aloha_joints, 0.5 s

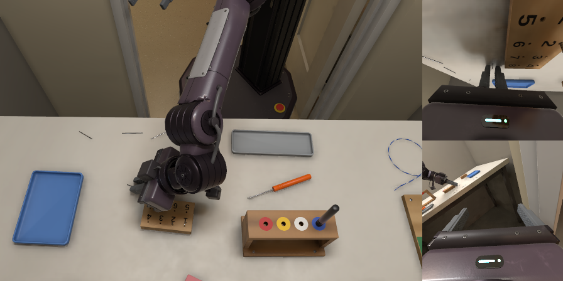R joints -22 42 -57 104 39 13 -138, 338 -85 9, 87 45 -20, 37 -86 -34, 110. L joints 53 4 63 39 32 -79 49, 644 383 19, 39 -49 -78, 78 62 -1, 10. Torso joints 772. Camera 715 679 721, -32 -37 -87, -81 59 5
[0.926, 0.076, 1.106, 0.678, 0.559, -1.384, 0.855, 0.09, -0.376, 0.740, -1.000, 1.816, 0.674, 0.229, -2.415, 1.00, 0.772]

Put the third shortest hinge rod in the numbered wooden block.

[0.930, 0.090, 1.128, 0.639, 0.535, -1.354, 0.862, 0.00, -0.374, 0.739, -0.999, 1.816, 0.671, 0.226, -2.414, 1.00, 0.772]
